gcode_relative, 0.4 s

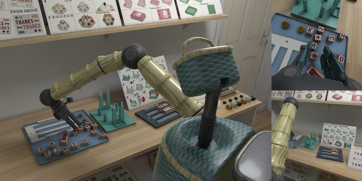R 823 -50 79, -14 -51 -85, -96 27 0, 36. Camera -225 672 914, 58 -68 -45, -75 -66 3

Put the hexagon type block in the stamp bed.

G91 G1 X0.4 Y-0.2 Z-5.4
